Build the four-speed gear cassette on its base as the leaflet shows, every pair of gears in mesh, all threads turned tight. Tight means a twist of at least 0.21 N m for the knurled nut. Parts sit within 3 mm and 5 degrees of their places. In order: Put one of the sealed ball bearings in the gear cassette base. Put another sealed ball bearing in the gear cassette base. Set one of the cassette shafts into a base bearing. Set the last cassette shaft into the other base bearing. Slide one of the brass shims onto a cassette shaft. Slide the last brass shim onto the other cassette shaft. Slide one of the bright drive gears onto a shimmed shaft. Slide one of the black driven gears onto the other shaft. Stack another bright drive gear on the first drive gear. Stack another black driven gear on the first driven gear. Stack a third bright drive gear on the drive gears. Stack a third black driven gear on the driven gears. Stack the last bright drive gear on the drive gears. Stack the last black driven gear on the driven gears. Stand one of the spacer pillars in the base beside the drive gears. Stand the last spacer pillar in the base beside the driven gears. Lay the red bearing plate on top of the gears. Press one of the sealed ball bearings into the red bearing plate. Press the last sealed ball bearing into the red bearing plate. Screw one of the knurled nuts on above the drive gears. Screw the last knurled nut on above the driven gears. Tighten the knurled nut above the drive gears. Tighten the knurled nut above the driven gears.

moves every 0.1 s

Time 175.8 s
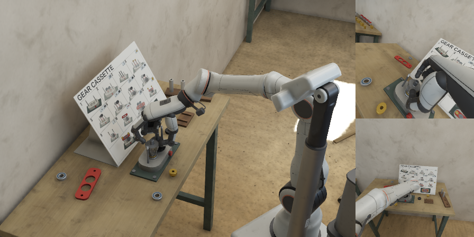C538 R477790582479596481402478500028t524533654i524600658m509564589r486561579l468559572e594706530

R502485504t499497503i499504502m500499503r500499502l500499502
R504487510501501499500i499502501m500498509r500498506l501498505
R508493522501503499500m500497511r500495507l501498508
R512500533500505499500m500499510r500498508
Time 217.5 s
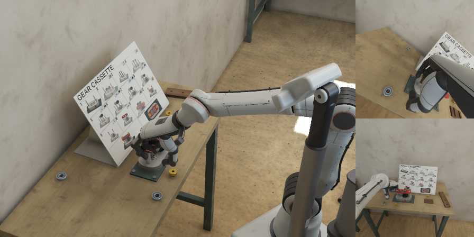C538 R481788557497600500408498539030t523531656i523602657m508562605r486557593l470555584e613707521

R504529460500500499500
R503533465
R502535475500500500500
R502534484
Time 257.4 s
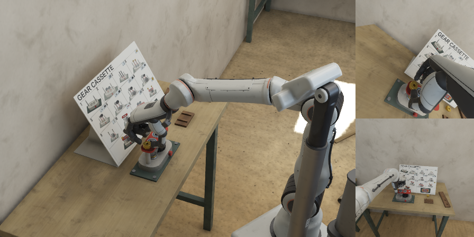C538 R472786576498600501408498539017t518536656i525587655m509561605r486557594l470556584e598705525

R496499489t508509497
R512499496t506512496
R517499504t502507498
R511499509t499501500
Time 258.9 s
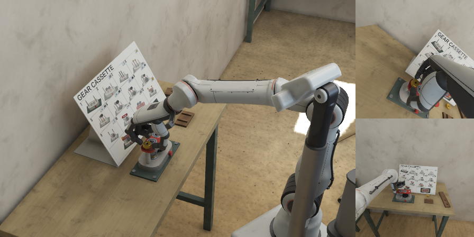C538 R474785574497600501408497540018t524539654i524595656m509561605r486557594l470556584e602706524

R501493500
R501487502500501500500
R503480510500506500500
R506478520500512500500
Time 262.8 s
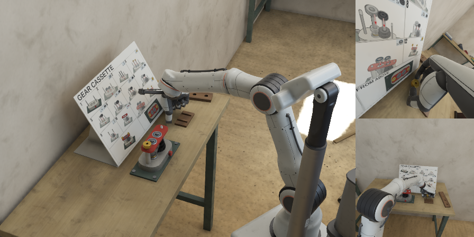C538 R492812650500600501506499600017t524540654i524594656m509561605r486557594l470556584e569715551

R501500500t500505500i500495500
Ri501495500
Rt500497500i500498499
Rt500502498i501495497m500501498r500501497l500500498
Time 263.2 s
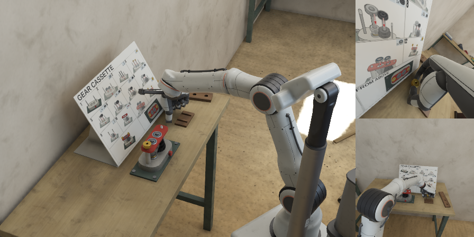C538 R492812650500600501506499600012t524542654i525589656m509561605r486557594l470556584e569715551

Rt501507497i501492496m500500495r500500496l501500496
Rt501509497i501492497r500500496l501501496
Rt501511497i501491497m500500495r500500496l501501496
R501497499m500500496r500500496l501501497
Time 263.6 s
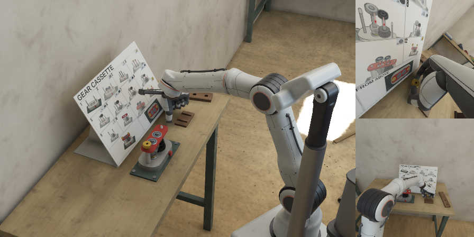C538 R492812650500600501506499600009t525545654i525588656m509562599r486557589l470556580e569715551

R501496499i502490497m500500496r500501496l501501497
Rm500500496r500501496l500501497
R501498500i502490496m500500496r500501496l500501497
Rm500500496r500501496l500501497
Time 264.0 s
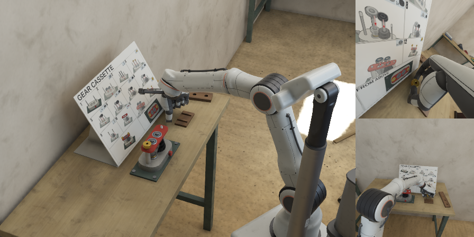C538 R492811650500600501506499600009t524545654i525588657m509562593r486558583l470558575e569714551

Rm500501496l500501497
R501498500501499500500r499501497
R501495500501498500500m500502498r499502498l500501499
R501492499500496500500
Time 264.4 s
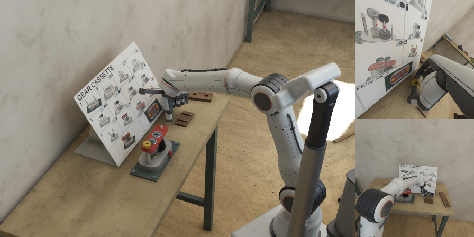C538 R492810650500600502504498600010t524545654i525588657m509564589r486560580l469559572e569714551

R501488498500492500500
R501485497500487500500
R501482495500484500500
R501482493500482500500
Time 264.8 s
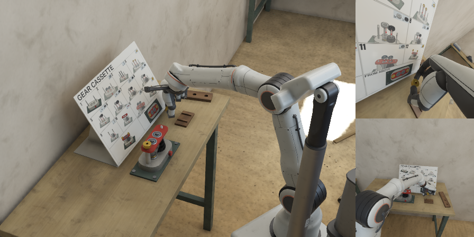C538 R491805649500600502487498599010t524545654i525588657m509564589r486560580l469560572e574712548

R500483491500481500500
R499484489500482501500
R500485488499482501500
R500485487499482500500
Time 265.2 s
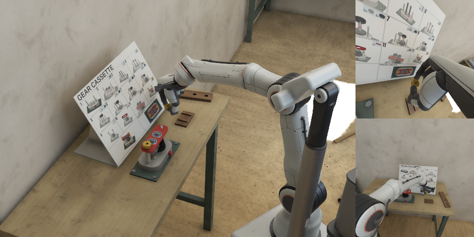C538 R491798644500600502456499590010t524545654i525588657m509564589r486560580l469560572e580709544

R499486486500482500500
R499487485500482501500
R500488485499482501500
R500488485499481501500
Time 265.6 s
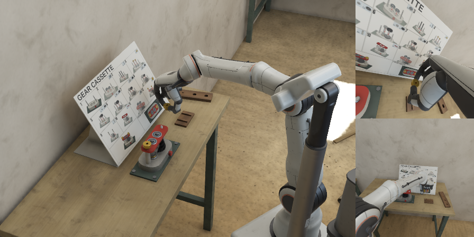C538 R490793637500600502433498574010t524545654i525588657m509564589r486560580l469560572e584708541

R499488485499481501500
R499489485499482500500
R499490484499482500500
R499490483499482500500
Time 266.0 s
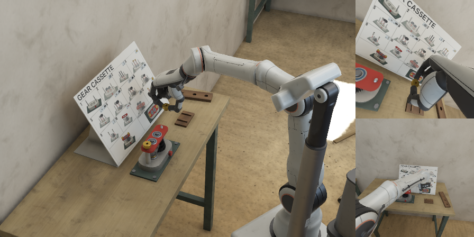C538 R489788631500600502415499552010t524545654i525588657m509564589r486560580l469560572e587707539

R499490483498482500500
R499491483498481500500
R499492483499481501500
R499492482499482501500
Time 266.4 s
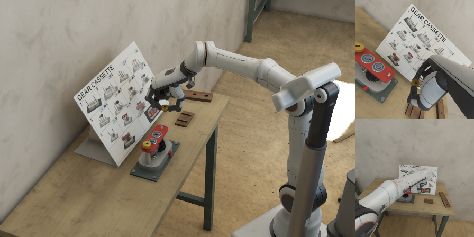C538 R488785624499600502403499526010t524545654i525588657m509564589r486560580l469560572e587707539

R499492482498482500500
R499493482498482499500t502510496r500501499
R498493482498481500500
R499493482499481500500
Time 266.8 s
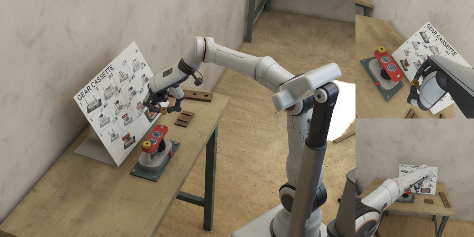C538 R487782616499600502400499498010t525545654i525588657m509564589r486561579l469560572e586708541

R499494482499482499500
R499495481498482499500
R499496482498481499500
R499496482498481499500
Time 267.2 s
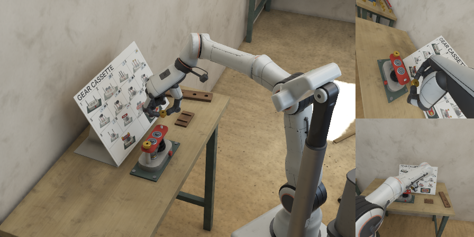C538 R486780609499600501404500474010t525545654i525588657m509564589r486561579l469560572e584708543

R498498482498483500500
R499499483499485500500
R500501487499488499500
R500503492499491499500
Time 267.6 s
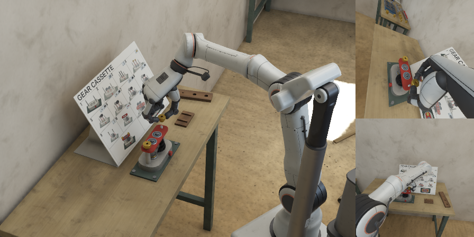C538 R485779603499600501412500452010t525545654i525588657m509564589r486561579l469560572e581709545

R501505496499495499500
R501506498499497500500
R501504499499499500500
hold
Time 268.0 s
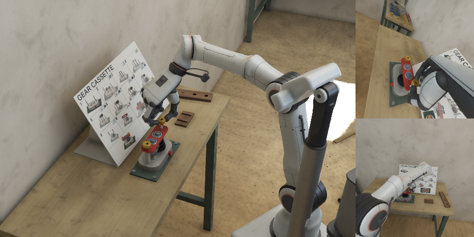C538 R485782602500600500415500447010t525545654i525588657m509564589r486561579l469560572e580710547

hold
hold
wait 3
R501503500500500501500
R501506500500500502500
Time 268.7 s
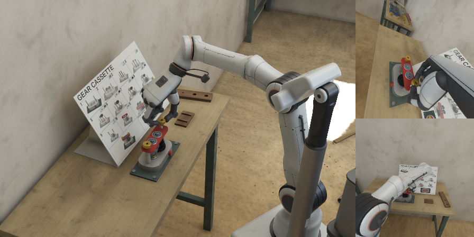C538 R485782602499600500415499447010t525545654i525588657m509564589r486561579l469560572e580710547

R502507500500500502500
R502505500500501501500
R501503500500505501500
R501500500500511501500
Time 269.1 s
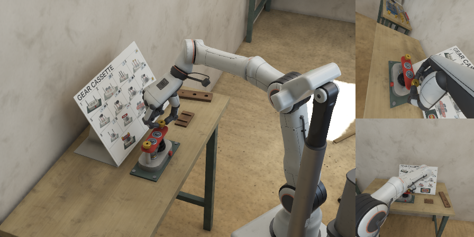C538 R485785602497600499412497452010t525545654i525588656m509564589r486561579l469560572e580710546

R502499499500518500500
R502499499500523500500
R503499499501525501500
R503499499501525501500
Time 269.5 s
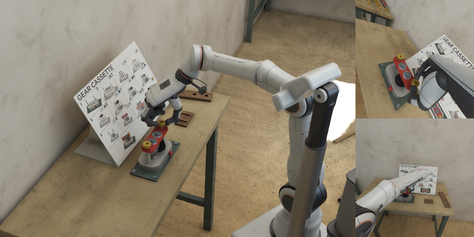C538 R485785602497600500401497485010t525545654i525588656m509564589r486561579l469560572e587707538

R503499499501525501500
R503499499501525501500
R503499499501525500500
R503499499501525500500
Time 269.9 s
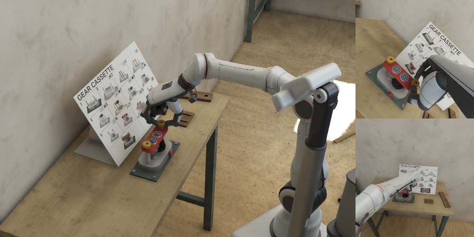C538 R486785602498600501403498523009t525546654i525589657m509564589r486561579l469560572e594706529

R502499499501520500500
R502499499501514501500
R502499499501507501500
R502499499501502500500
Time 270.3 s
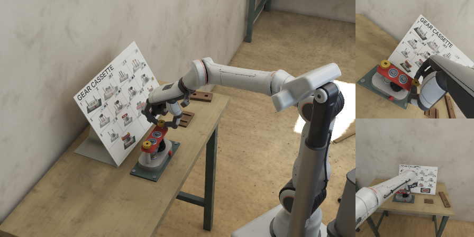C538 R486785602497600502408497540009t525546654i525589657m509564589r486561579l469560572e598705526

hold
hold
hold
R502500499499500500500t501504499i501494498
R501500498t500501500i500499500
